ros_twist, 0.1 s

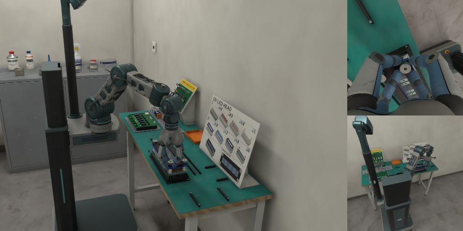R 300 -555 99, 0 0 -100, -35 94 0, 30, tips 0 -24 158, 25 0 157, 0 25 157, -24 0 157. Base. Camera -122 -1736 792, 32 88 -36, 94 -33 3

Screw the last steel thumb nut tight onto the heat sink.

twist: {linear: {x: 0.001, y: 0.005, z: -0.001}, angular: {x: 0.02, y: -0.01, z: 0.04}}
gripper: {position: 0.031}
thumb: {thumb_x: 0.000, thumb_y: 0.000, thumb_z: 0.000}
index: {index_x: 0.000, index_y: 0.000, index_z: 0.000}
middle: {middle_x: 0.000, middle_y: 0.000, middle_z: 0.000}
ring: {ring_x: 0.000, ring_y: 0.000, ring_z: 0.000}
cmd_vel: {linear: {x: 0.000, y: 0.000}, angular: {z: 0.00}}
